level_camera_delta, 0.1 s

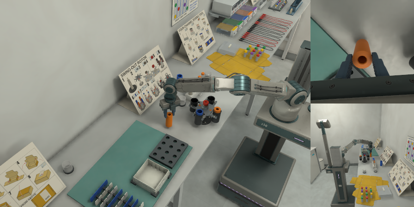R 74 1169 1134, -1 100 1, 92 1 38, 39. Base. Camera 2083, -1 69 72, 100 1 0

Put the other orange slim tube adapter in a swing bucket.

R532456523500503500494 B500500500
